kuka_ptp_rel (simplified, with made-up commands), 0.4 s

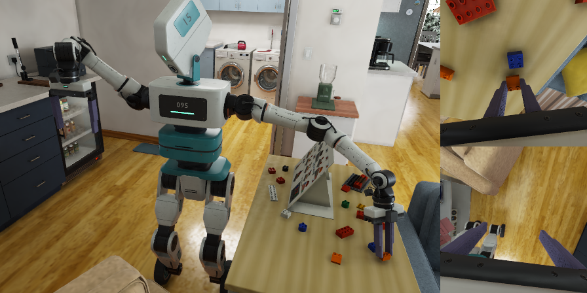R joints -21 135 40 97 -48 93 -147, 407 -302 393, 0 0 -100, 0 -100 0, 128. L joints 37 82 -59 41 -71 53 -18, 357 805 35, 29 16 -94, -50 86 -1, 31. Torso joints 349. Base. Camera 1327 422 812, -89 -20 -41, -23 97 3

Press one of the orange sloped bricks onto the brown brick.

R: PTP_REL {A1 -0.11, A2 0.11, A3 0.03, A4 -0.11, A5 0.03, A6 -0.01, A7 -0.02}
L: PTP_REL {A1 -3.69, A2 10.76, A3 -2.74, A4 10.69, A5 3.84, A6 1.43, A7 17.29}
L: GRIP(0.5)
